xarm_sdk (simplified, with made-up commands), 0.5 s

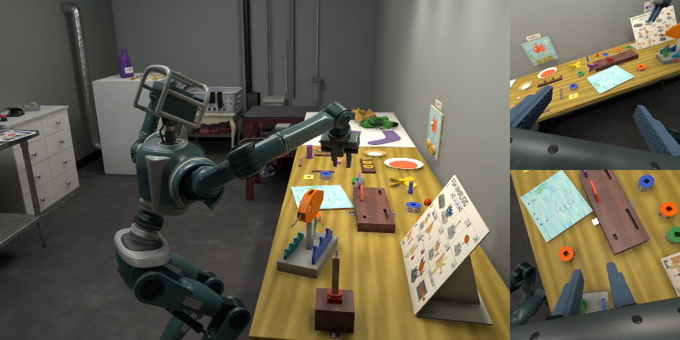R 467 -425 267, 38 37 -85, 69 -72 0, 32. L 253 327 341, 69 -67 -27, -71 -55 -44, 110. Base. Camera -366 -1536 709, 40 86 -32, 90 -44 -3
right.set_servo_cartesian([466.9, -425.2, 267.1, -180.0, -32.0, 43.8])
right.set_gripper_position(247)
left.set_servo_cartesian([252.9, 326.6, 340.8, -122.2, -59.0, -106.1])
left.set_gripper_position(850)
base.move(0.0, 0.0, 0.0)

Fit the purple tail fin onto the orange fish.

right.set_servo_cartesian([466.7, -425.0, 267.3, -180.0, -32.0, 43.8])
left.set_servo_cartesian([252.8, 326.8, 340.7, -122.2, -59.0, -106.2])
base.move(110.8, 85.1, 4.6)
